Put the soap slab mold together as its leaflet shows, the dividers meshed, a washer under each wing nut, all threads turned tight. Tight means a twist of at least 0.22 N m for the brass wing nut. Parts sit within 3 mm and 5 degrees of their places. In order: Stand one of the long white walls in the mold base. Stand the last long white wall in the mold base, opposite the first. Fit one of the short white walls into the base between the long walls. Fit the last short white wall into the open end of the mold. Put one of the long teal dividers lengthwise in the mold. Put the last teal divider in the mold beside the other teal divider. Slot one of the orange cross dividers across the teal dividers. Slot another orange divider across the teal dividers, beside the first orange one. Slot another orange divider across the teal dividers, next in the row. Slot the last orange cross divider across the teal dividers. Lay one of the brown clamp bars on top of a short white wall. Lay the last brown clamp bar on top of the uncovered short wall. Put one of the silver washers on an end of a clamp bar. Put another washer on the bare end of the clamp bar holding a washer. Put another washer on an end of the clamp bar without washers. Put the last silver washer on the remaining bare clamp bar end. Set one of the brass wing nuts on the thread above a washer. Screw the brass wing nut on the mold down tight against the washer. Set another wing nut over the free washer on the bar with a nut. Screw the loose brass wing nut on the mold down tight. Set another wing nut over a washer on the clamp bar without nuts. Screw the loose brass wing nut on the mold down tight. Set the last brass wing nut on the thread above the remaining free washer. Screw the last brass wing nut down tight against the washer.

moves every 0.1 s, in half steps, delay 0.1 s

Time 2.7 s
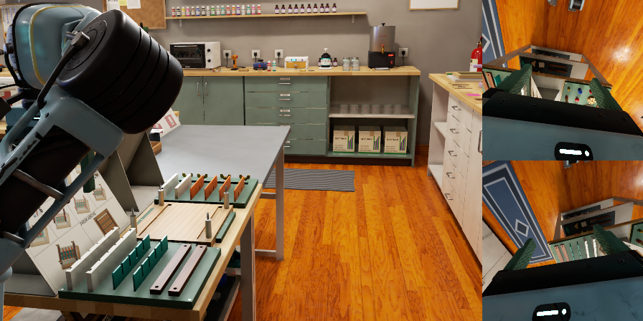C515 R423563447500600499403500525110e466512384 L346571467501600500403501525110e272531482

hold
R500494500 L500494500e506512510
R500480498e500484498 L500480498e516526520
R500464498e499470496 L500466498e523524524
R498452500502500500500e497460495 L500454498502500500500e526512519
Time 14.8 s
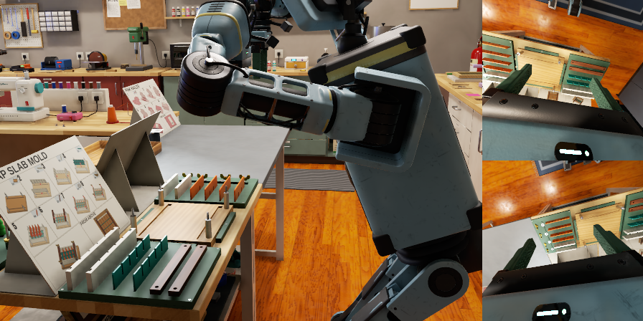C515 R511541642500600500478500402110e574489686 L494549565499600500479500402110e478529499

B547495503
B553495503
B552495503
B544496502
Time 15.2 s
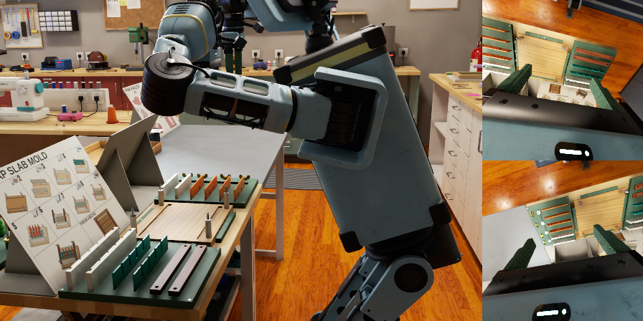C515 R489542649501600500479500402110e555490692 L473549571500600500479500402110e461529504

B531497502
B515498501
hold
hold
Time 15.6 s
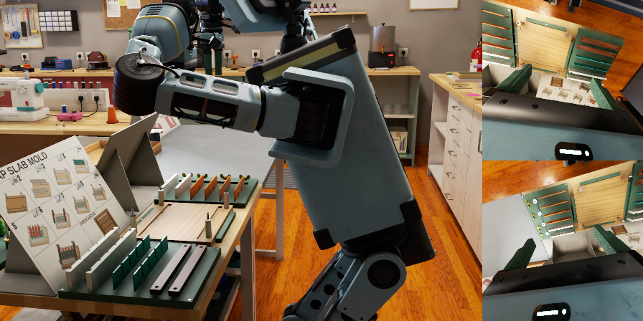C515 R477542652501600500480500402110e540490696 L461549574500600500480500402110e447529508

hold
hold
hold
hold
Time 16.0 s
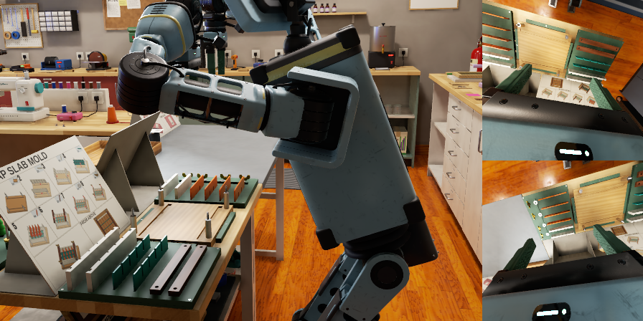C515 R479542651500600500480500402110e541489696 L463549574500600500480500402110e448529508

hold
hold
hold
R499500506500502500500
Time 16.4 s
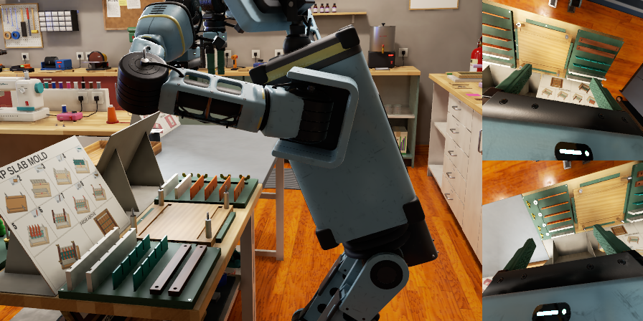C515 R479542651500600500480500402110e541489696 L463549574500600500480500402110e448529508

R501498513500506500500
R505498520501510502500
R506498524501514504500e523502506
R507496531501518504500e528500505
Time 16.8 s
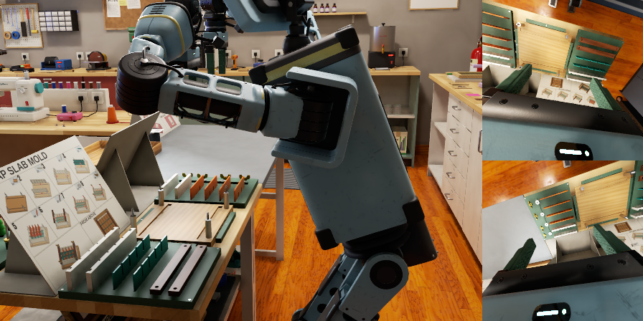C515 R479541655499600501474500403110e542490697 L463549574500600500480500402110e448529508

R509496537501522502500e531504508
R512496544501526504500e534508511
R515498549501528504500e540512514
R518498552501530504500e544514515
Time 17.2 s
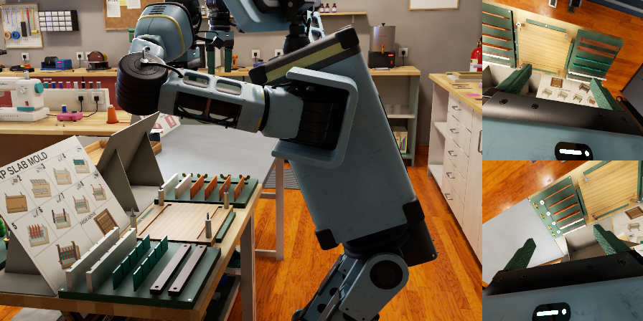C515 R481541663496600501457500410110e549491699 L463549574500600500480500402110e448529508

R521502555499532504500e546518516
R523504557499534506500e547522518
R525508558497536505500e549528518
R527512556495538503500e547532518
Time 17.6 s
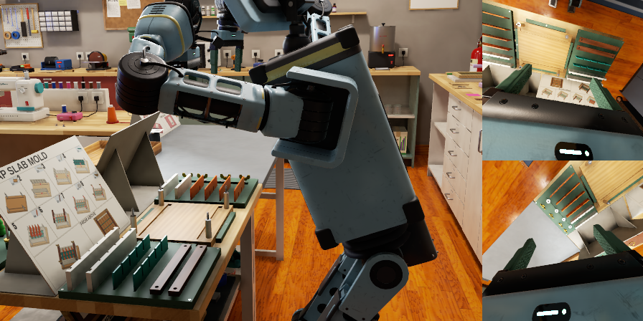C515 R486541675493600501436497423110e559496703 L463549574500600500480500402110e448529508

R530518555493538502500e545538519
R531520551493538502500e545542519
R530526547491538502500e540546520
R527532542491538502500e536550519
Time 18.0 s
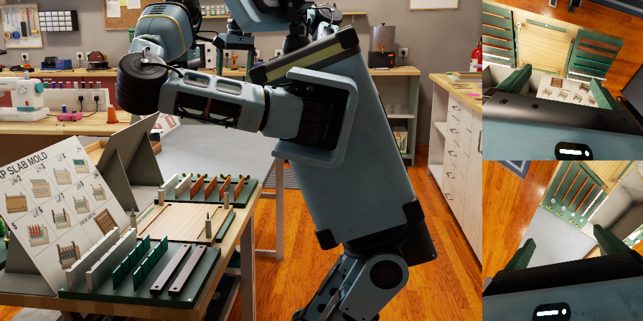C515 R493546687491600498417491445110e570504707 L463549574500600500480500402110e448529508

R522536534489536501500e530552520
R520542528488532499500e524556520
R515544522488532497500e518556519
R511546515488530497500e510558519
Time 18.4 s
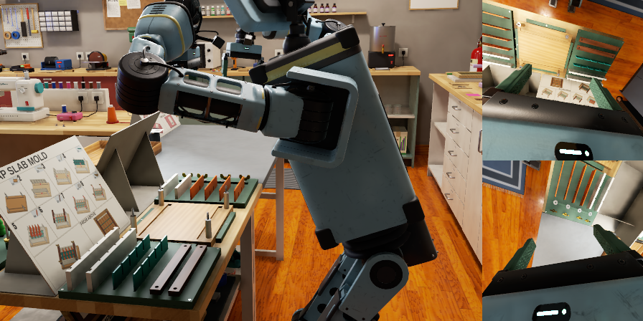C515 R497554694489599492406487470110e577516712 L463549574500600500480500402110e448529508

R506546508488526497500e501560519
R500546500489524495500e493558519
R495546495489522493500e485556517
R490542489491520494500e480552516
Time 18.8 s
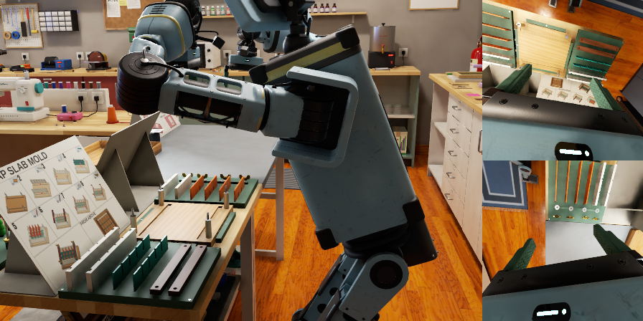C515 R498565695490598485401488491110e578529716 L463549574500600500480500402110e448529508

R488540483493516494500e476548515
R484536480496514493500e468544515
R483534477498512493500e464540514
R482530475500512494500e463530509
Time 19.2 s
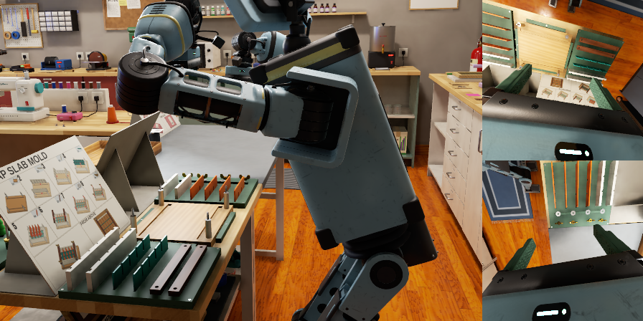C515 R495573691493598482400493503110e572540719 L463549574500600500480500402110e448529508

R480526474501510494500e461524509
R480522474501508494500e457520506
R481518477503508495500e459516506
R483514477505508495500e458510504
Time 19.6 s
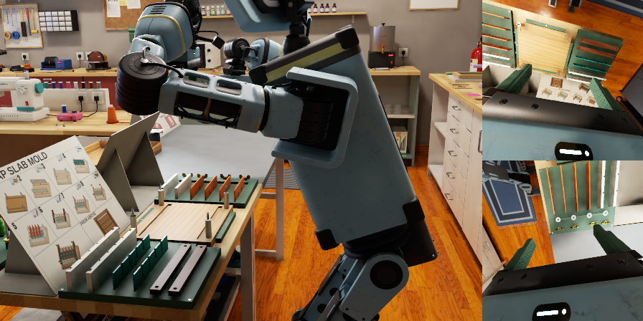C515 R491578685496599484401498510110e563546721 L463549574500600500480500402110e448529508

R483514479507506496500e462502503 Le499500498
R484510482509506496500e462496503
R486506482509506496500e465496501
R487504484509504498500e469496500
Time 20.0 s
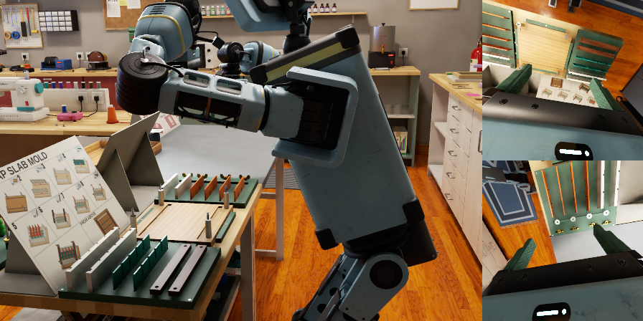C515 R487581681499600490401500515110e555547721 L463549574500600500480500402110e448529508

R489504487509504498500e473494500
R490504489506504500500e478494499
R492502492506502500500e484492500
R495502495506502500500
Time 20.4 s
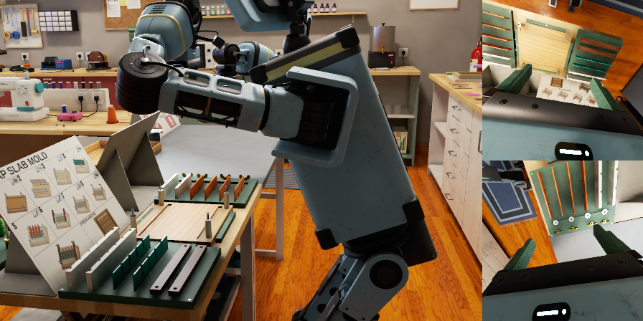C515 R485582678500600496402500518110e549546721 L463549574500600500480500402110e448529508

R495500495504502499500
R497500497504502499500
R498500500
hold
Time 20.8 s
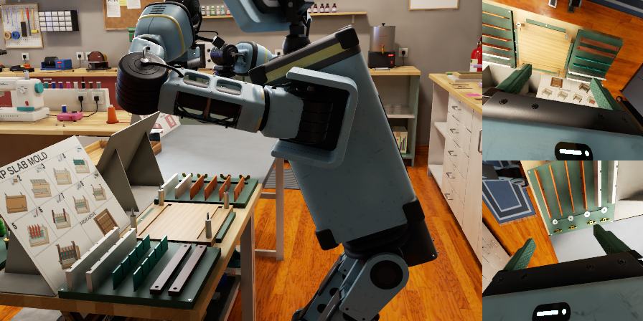C515 R484582677500600500402500520110e546545721 L463549574500600500480500402110e448529508

hold
R492508498500500500460 L497506497500490500460e504490484
R481520495500500500460 L492512490500476500460e510476469
R463536493500500500460 L484522482500454500460e516464451
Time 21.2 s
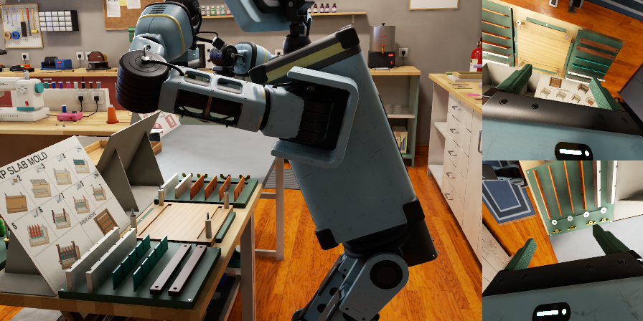C515 R482583677500600500402500520100e545545721 L462550574500600500485500401102e448528507

R449550491500500500460 L477532476500436500460e526452438
R435560488500500500460 L472536470500424500460e530452437
R429568486500500502462 L471540466502420500462e524476446
R429572486e440520483 L471544466500420500500e513502456
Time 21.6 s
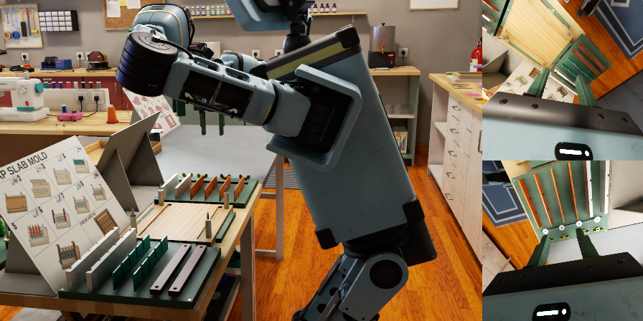C515 R470595675501600500402501520043e535547719 L458557568500600500535500406044e453519495

R429570488 L471540468500418500500
R431568489 L471538468500418502500
R435572488 L471542466500418502500
R447564491 L471540468502418500500e510512467
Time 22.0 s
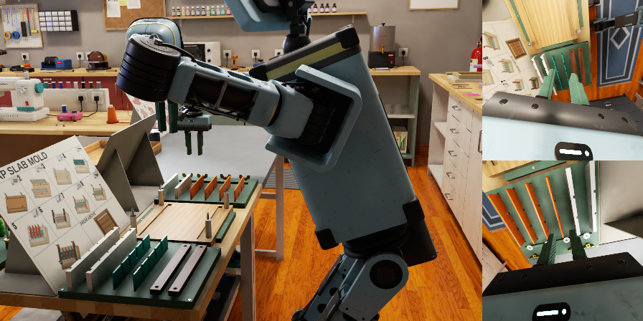C515 R455610672500600500402500520026e522552715 L451566561500600500583500445028e455520486

R460558494 L473540468500418500500e510510467
R476544496 L473540467500418502500e511508472
R488528499 L473540468500418502500e510514469
R498518500 L471542466500418500500e505528470
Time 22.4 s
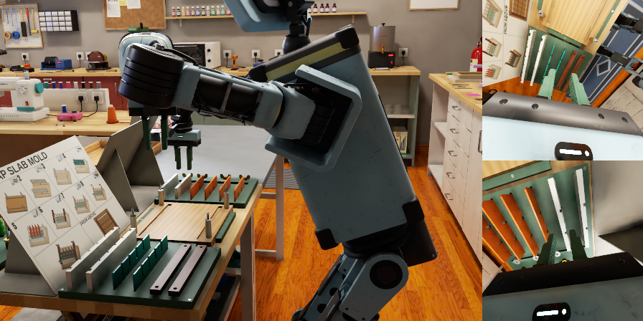C515 R448622671500600500402500520026e514558711 L445576554500600500600500504028e457523479

L471538468500418500500
L471542468500418500500
L473542468500418502500
L473542467500418502500
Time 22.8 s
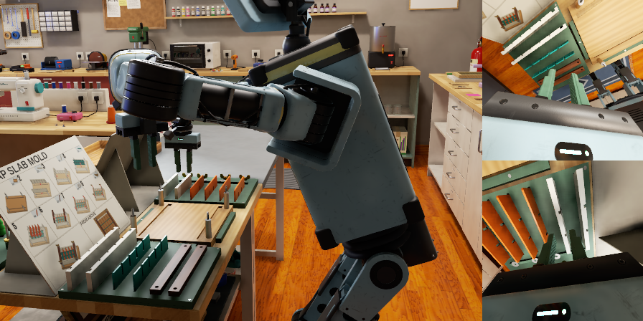C515 R447623670500600500402500520026e514559711 L439585547500600500578500562028e459528473

L471542466500418500500
L471542468500418500500e509510482
L473542468500418502500
L473540468500418502500
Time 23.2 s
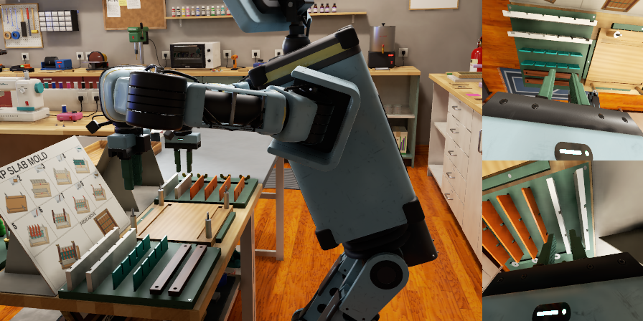C515 R447623670500600500402500520026e514559711 L433594539500600500526500596028e460532469

L473540467500418500500
L471540466500418500500
L471542468500418502500e504514491
L471542468500418502500e504512493
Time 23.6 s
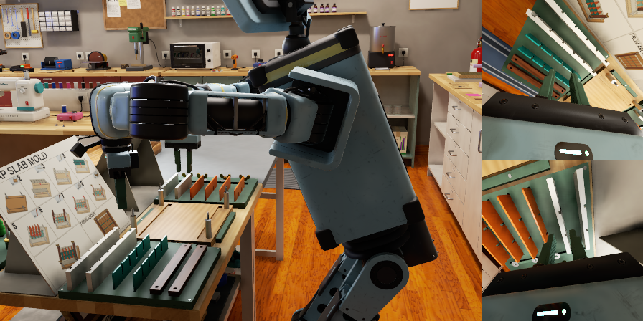C515 R447623670499600500402500520026e514559711 L427603532500600500464500593028e462536466

L473540468500418500500e504516491
L473542467500418500500e504516491
L475544469500422502500e501514496
L476548473500430502500
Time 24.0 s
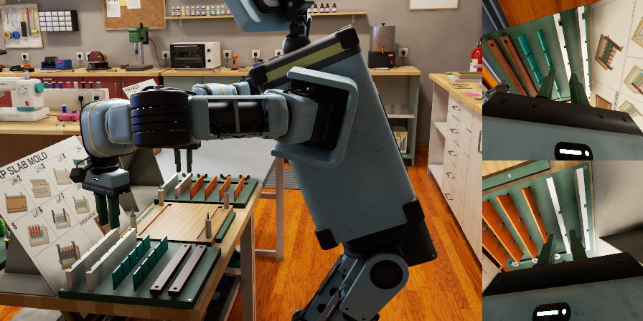C515 R448623670500600500402500520026e514559711 L420612525500600500416500555028e463539464

L481552477500442500500
L487544484500464500500
L496532493500484502500
L498518500500494502500
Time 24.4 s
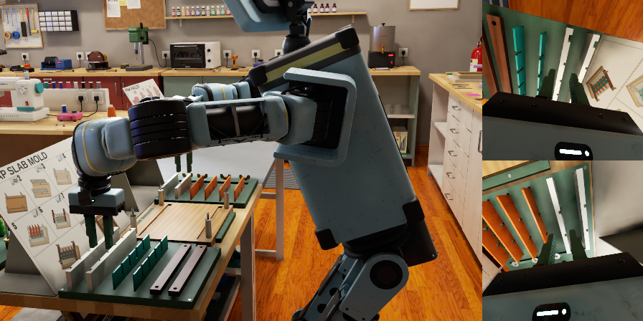C515 R447623670500600500402500520026e514559711 L417623521500600500402500521028e462544464

hold
L500500500
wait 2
L504508499
L506518500502500499500
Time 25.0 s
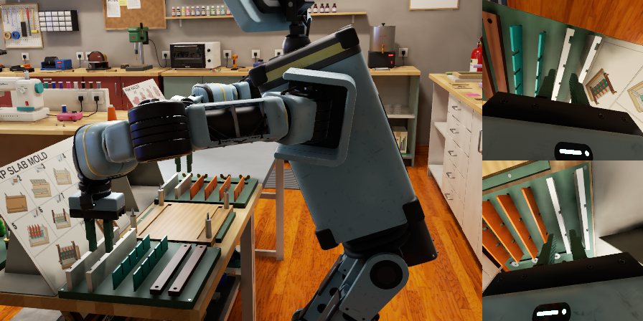C515 R447623671499600500402500520026e514559711 L417624521500600500402500520028e462545464

L505534497
L502542499
L502538500500502500500
L500524500500502500472
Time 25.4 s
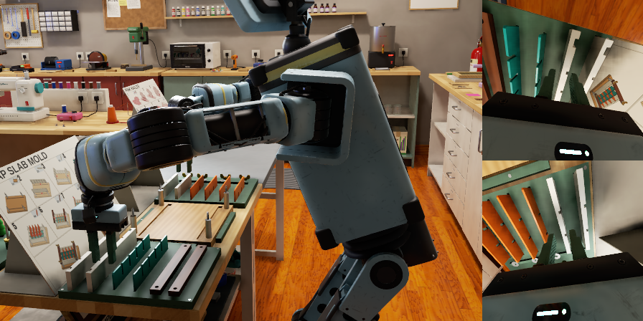C515 R448623670500600500402500520026e514559711 L418632521501600501402500520028e462548464

L500512500500500500500
hold
hold
L500498500
L500488500
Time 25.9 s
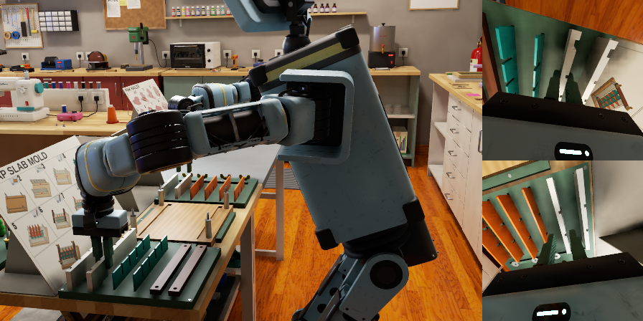C515 R448623670499600500402500520026e514559711 L418634521500600501402500520012e461549465

L500474500
L500452500
L500432500e509468490
L501422504502504500500e508464492
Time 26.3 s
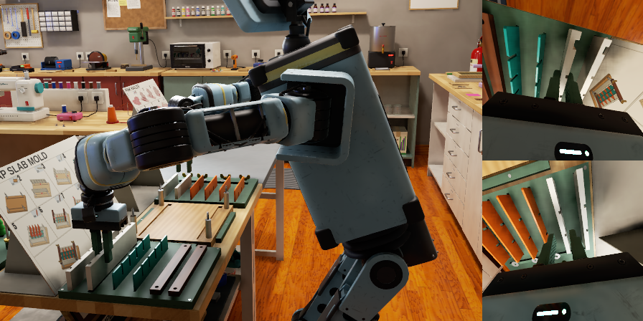C515 R447623670500600500402500520026e514559711 L418628521500600501402500520011e462547464

L503422511500510500500e505468497
L506436526500522498500e496474509
L508454543500538498500
L510474558500552500500
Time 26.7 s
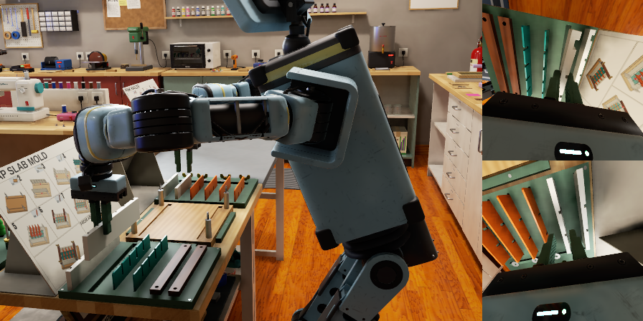C515 R448623670499600500402500520026e514559711 L418612523500600501404500529011e463540463

L512492567502560500500
L514498576502568500500
L517500582502576500500
L516498586502578500500e468494562
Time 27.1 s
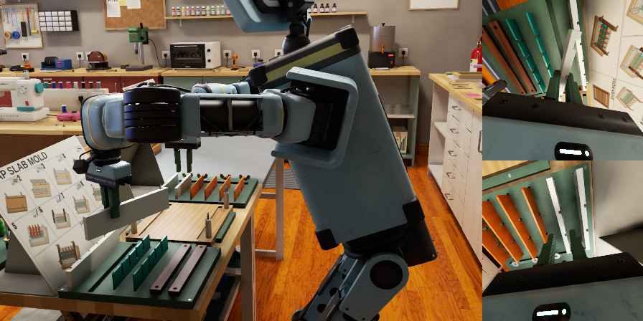C515 R447623670500600500402500520026e514559711 L421609538501600501427500568011e458539472

L516500586500578500500
L516500586500578502500
L518502585502578500500
L518498585502578500500
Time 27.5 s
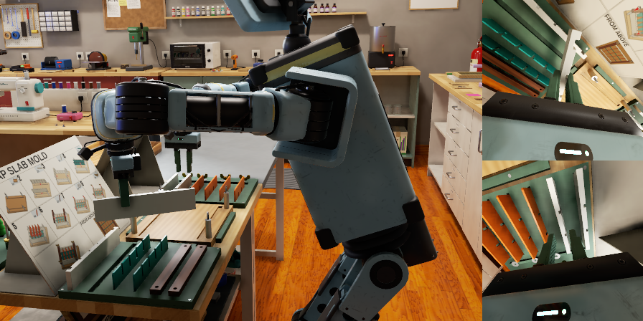C515 R447623671500600500402500520026e514558711 L425609557500600500479500598011e451538486

L516498584502578500500
L516498586500578500500e485498575
L516500584500578500500
L518500585502578500500
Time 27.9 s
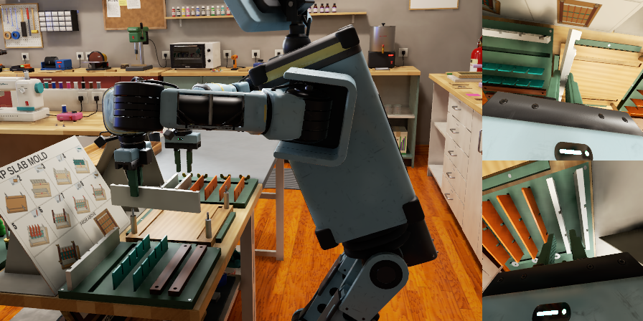C515 R447623670500600500402500520026e514558711 L428609575501600501538499592011e447539502

L518500585502580500500
L516498584500578502500
L516498584500578502500
L517500582500576500500
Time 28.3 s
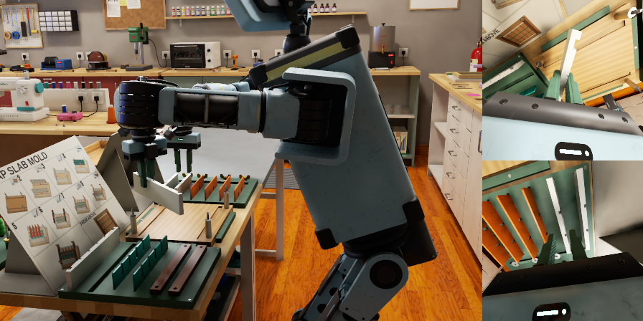C515 R447623670500600500402500520026e514558711 L432609594500600501584499554011e446541519

L516502578500572500500
L514506569500564500500
L513516557500554500500
L508536541502540500500
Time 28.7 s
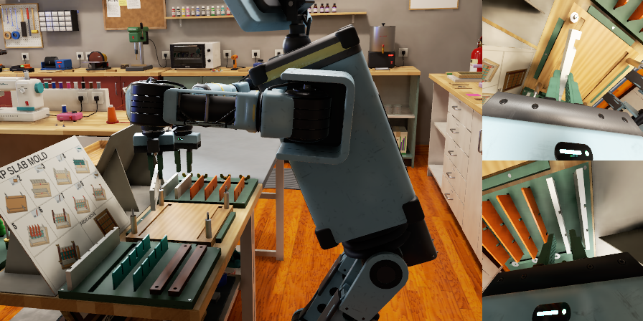C515 R447623671500600500402500520026e514558711 L435610611501600501600499502011e448544536

L505552528502528500500
L503562513500514502500
L501562504
L500548500
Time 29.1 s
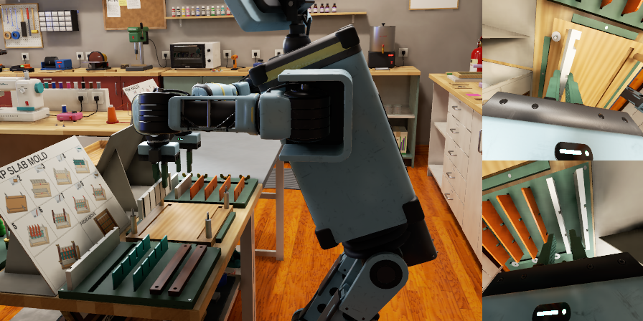C515 R447623671500600500402500520026e514558711 L437620618501600501598500480011e450551543

L500532498
L500516498500500500500
L500504500
hold
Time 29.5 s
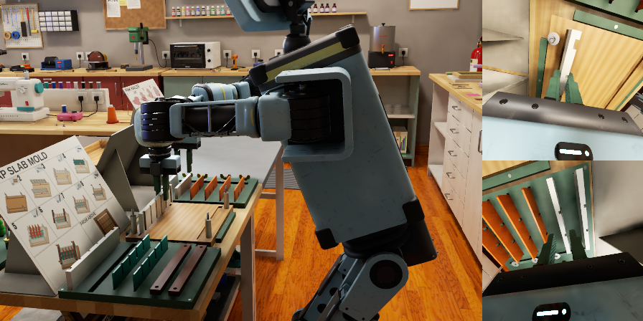C515 R447623670500600500402500520026e514558711 L437629618500600502598500480011e451556544

hold
L496504499498500500500
L495508497
L497512497
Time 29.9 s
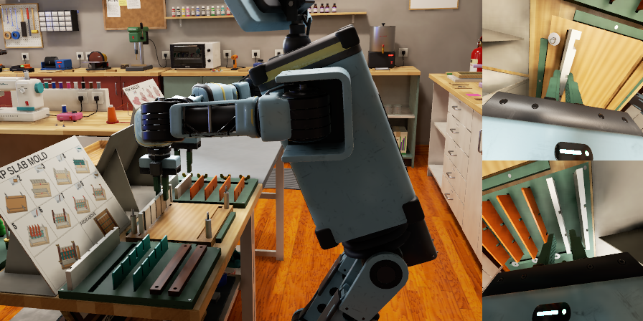C515 R447623671499600500402500520026e514558711 L436629618501600501598500480011e451556544

L498510500
L500510500
L500508500
hold
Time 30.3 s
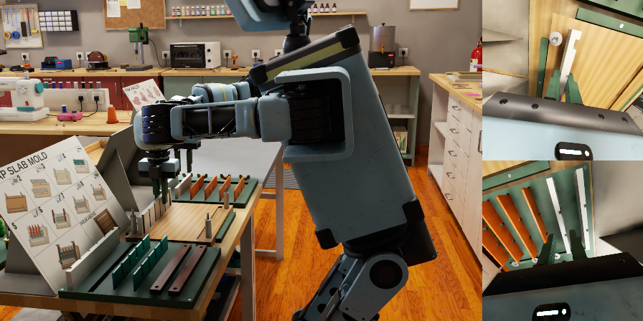C515 R448623671500600500402500520026e514558711 L436631618501600501598499480011e451557545

hold
hold
L500500500500500500517
hold
hold
